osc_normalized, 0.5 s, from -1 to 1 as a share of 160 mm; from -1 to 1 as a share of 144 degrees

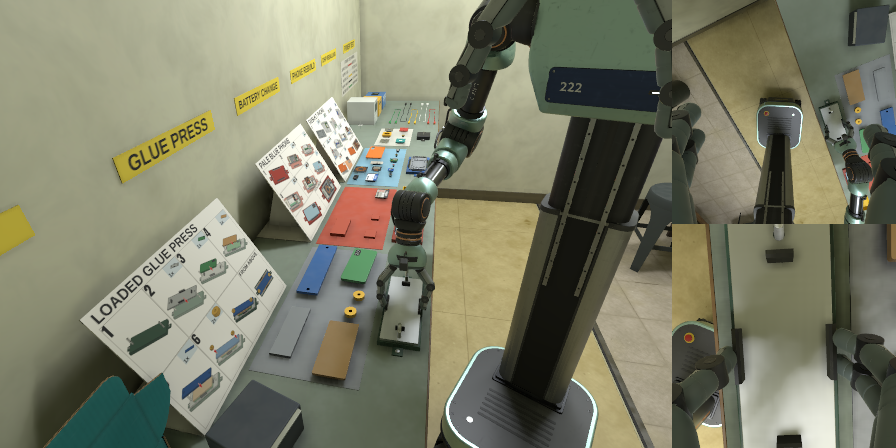R 342 -281 32, 29 13 -95, 42 -91 1, 75, tips 0 -46 145, 12 46 147, -12 47 147. L 622 -15 590, 0 0 -100, 0 -100 0, 126, tips 0 75 145, 12 -74 147, -12 -74 147. Base. Camera 953 44 663, -65 -56 -51, -63 78 -5

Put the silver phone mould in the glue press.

[-0.001, 0.000, -0.018, 0.000, 0.000, 0.000, -0.32, 0.000, -0.231, 0.042, 0.000, 0.198, 0.024, 0.000, 0.191, 0.018, -0.002, 0.001, 0.001, 0.000, 0.000, 0.000, -1.00, 0.000, 0.000, 0.000, 0.000, 0.000, 0.000, 0.000, 0.000, 0.000, 0.000, 0.000, 0.000]
